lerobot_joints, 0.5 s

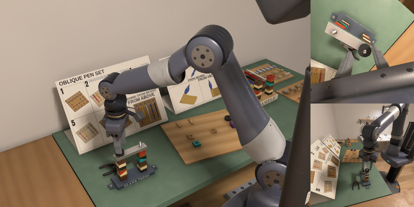R joints -25 39 75 0 66 163, 516 210 161, 0 0 -100, -66 75 0, 43. Torso joints 531. Base. Camera -283 668 876, 68 -52 -52, -63 -78 -4
{"j1.pos": -24.6, "j2.pos": 39.0, "j3.pos": 74.8, "j4.pos": -0.1, "j5.pos": 66.2, "j6.pos": 163.3, "grip.pos": 39, "t1.pos": 531.2, "forward.pos": 0.0, "left.pos": 0.0, "turn_left.pos": 0.0}

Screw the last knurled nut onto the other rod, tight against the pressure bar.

{"j1.pos": -12.1, "j2.pos": 31.9, "j3.pos": 85.0, "j4.pos": -0.2, "j5.pos": 63.3, "j6.pos": 115.4, "grip.pos": 39, "t1.pos": 531.1, "forward.pos": 0.1, "left.pos": 0.1, "turn_left.pos": 0.0}
